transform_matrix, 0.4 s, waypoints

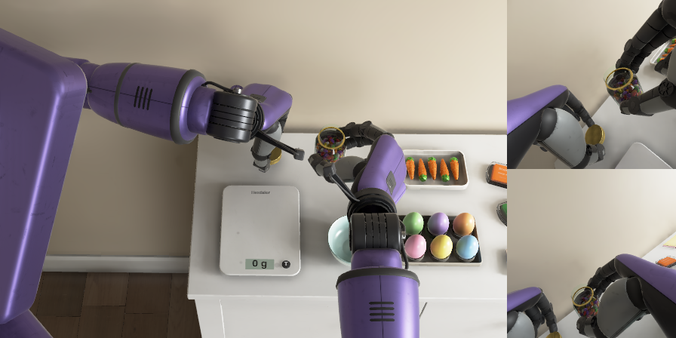R 856 69 105, 8 80 -59, 100 -8 2, 59, tips 25 37 218, 42 122 220, 11 123 219, -18 75 98, -39 73 89. L 785 195 40, -1 0 -100, -89 -45 0, 28, tips 27 -46 218, 27 -123 219, 11 -79 109, -18 -75 98, -39 -74 89. Camera 105 -477 1405, 38 40 -83, 72 -70 -1
right matrix: 0.030 0.996 0.079 0.856 0.592 -0.082 0.802 0.069 0.805 0.023 -0.593 0.105; gripper: 0.059; thumb: 0.025 0.037 0.218; index: 0.042 0.122 0.220; middle: 0.011 0.123 0.219; ring: -0.018 0.075 0.098; little: -0.039 0.073 0.089
left matrix: 0.450 -0.893 -0.007 0.785 -0.893 -0.450 0.005 0.195 -0.007 0.004 -1.000 0.040; gripper: 0.028; thumb: 0.027 -0.046 0.218; index: 0.027 -0.123 0.219; middle: 0.011 -0.079 0.109; ring: -0.018 -0.075 0.098; little: -0.039 -0.074 0.089

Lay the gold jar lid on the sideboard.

right matrix: 0.032 0.996 0.081 0.856 0.591 -0.084 0.802 0.069 0.806 0.023 -0.591 0.072; gripper: 0.044; thumb: 0.028 0.068 0.211; index: 0.040 0.106 0.216; middle: 0.010 0.109 0.215; little: -0.038 0.072 0.089
left matrix: 0.450 -0.893 0.003 0.785 -0.893 -0.450 0.005 0.195 -0.003 -0.004 -1.000 0.028; gripper: 0.013; thumb: 0.028 -0.072 0.211; index: 0.030 -0.098 0.213; ring: -0.018 -0.076 0.097; little: -0.038 -0.074 0.089
